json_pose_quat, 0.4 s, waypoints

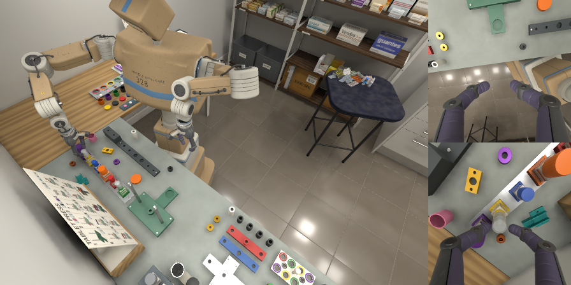R 397 -320 127, 0 0 -100, 91 42 0, 28, tips 0 -23 146, 0 22 145. L 290 240 303, 0 0 -100, -43 -90 0, 32, tips 0 25 146, 0 -24 146. Base. Camera 795 511 1081, -58 -17 -80, -33 94 4
{"right": {"position": [0.397, -0.320, 0.127], "rotation": [0.000, -0.541, -0.841, 0.001], "gripper": 0.028, "thumb": [0.000, -0.023, 0.146], "index": [0.000, 0.022, 0.145]}, "left": {"position": [0.290, 0.240, 0.303], "rotation": [0.000, -0.975, 0.222, 0.001], "gripper": 0.032, "thumb": [0.000, 0.025, 0.146], "index": [0.000, -0.024, 0.146]}, "base": [0.000, 0.000, 0.000]}

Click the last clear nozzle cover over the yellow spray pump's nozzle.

{"right": {"position": [0.397, -0.320, 0.140], "rotation": [0.001, -0.540, -0.842, 0.002], "gripper": 0.033, "thumb": [0.000, -0.025, 0.146], "index": [0.000, 0.025, 0.147]}, "left": {"rotation": [0.001, -0.975, 0.222, 0.001], "thumb": [0.000, 0.024, 0.145], "index": [0.000, -0.023, 0.146]}}
